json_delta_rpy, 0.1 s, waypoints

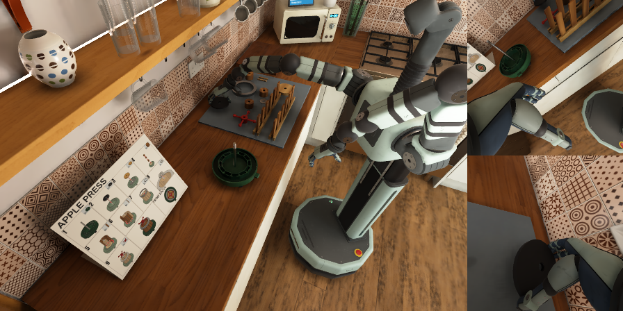R 627 -536 61, 0 -13 -99, 99 -12 2, 81, tips 12 -16 100, 18 94 101, 3 95 103, -10 91 102. L 304 54 161, -40 5 -92, -80 47 37, 81, tips 13 10 103, 18 -89 104, 3 -89 105, -11 -90 102. Base. Camera 787 626 941, -13 -65 -75, -98 21 -1

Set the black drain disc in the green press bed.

{"right": {"position": {"x": -0.5, "y": -0.8, "z": 29.6}, "rotation": {"roll": 0.2, "pitch": 0.1, "yaw": -0.2}, "thumb": {"thumb_x": -1.3, "thumb_y": 3.8, "thumb_z": 1.0}, "index": {"index_x": -0.2, "index_y": -4.8, "index_z": 1.7}, "middle": {"middle_x": 0.0, "middle_y": -3.0, "middle_z": 0.9}, "ring": {"ring_x": 0.0, "ring_y": -3.1, "ring_z": 1.3}}, "left": {"position": {"x": 0.2, "y": 0.5, "z": 0.0}, "rotation": {"roll": -0.1, "pitch": 0.0, "yaw": 0.0}}, "base": {"forward": -0.4, "left": 0.2, "turn_left": 0.0}}
